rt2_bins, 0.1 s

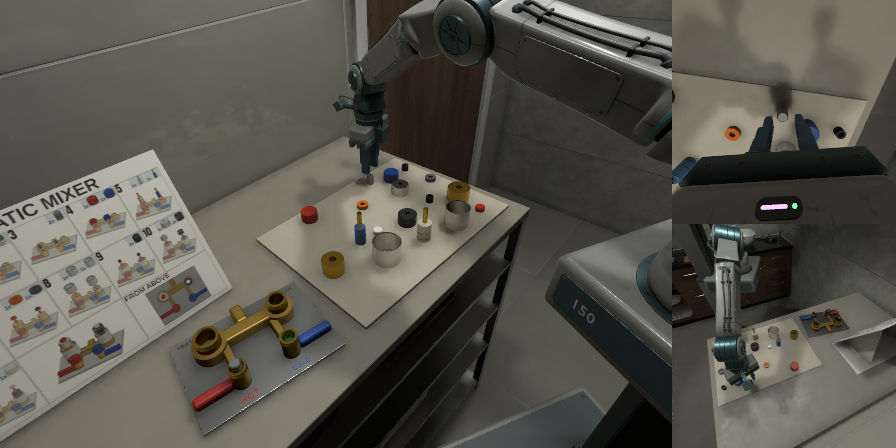R 215 -668 62, 1 -1 -100, -80 -60 0, 30. Base. Camera 542 142 571, -21 -76 -62, -94 32 -8

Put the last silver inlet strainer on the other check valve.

0 128 128 126 128 128 128 184 128 128 128
